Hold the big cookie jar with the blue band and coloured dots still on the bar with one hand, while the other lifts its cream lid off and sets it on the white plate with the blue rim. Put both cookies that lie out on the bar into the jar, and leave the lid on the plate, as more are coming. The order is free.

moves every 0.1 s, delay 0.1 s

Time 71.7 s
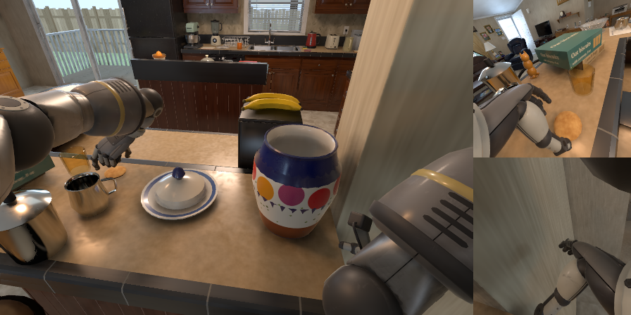C533 R558587312517558580598500480081t512469589i517610590m503611591r489611588l474605570e577508293 L410592386473593526569500572047t513502603i512420603m506463562r492466556l482467550e423535317

L497514503
L498510502
L498508502
hold
hold
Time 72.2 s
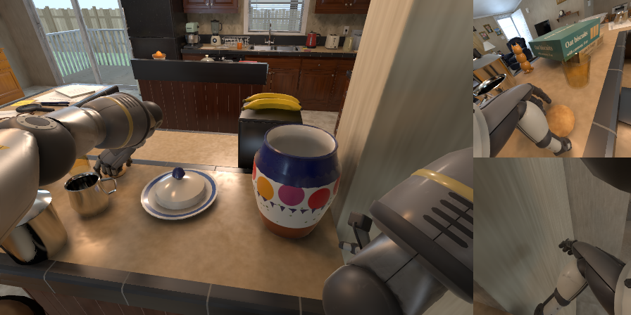C533 R558587312517558580598500480081t512469589i517610590m503611591r489611588l474605570e577508294 L409600388473593526569500572047t513502603i512420603m506463562r492466556l482467550e428542318

hold
hold
L500502500t500497496i500503496
L500504500t500495494i500505494
L500504500i500504494
L499504500t499495494i500504494
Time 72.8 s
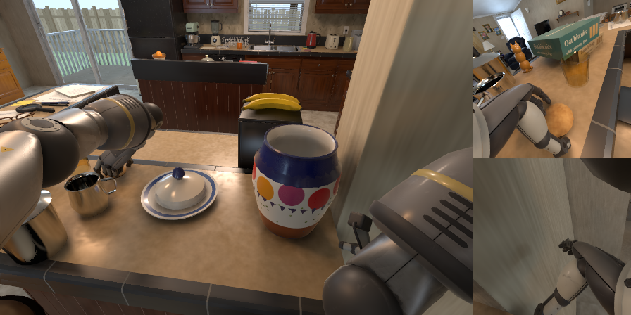C533 R558587312517558580598500480081t512469589i517610590m503611591r489611588l474605570e577508293 L409601388473593526569500572043t513499600i512424600m506463562r492466556l482467550e428542318

L500504500t500495494i500504494
L500503500t500495494i500505495
L500502500t500495496i500504497
Lt500499502i500501501
Lt500497503i501504501m500500498r500500498l500500498
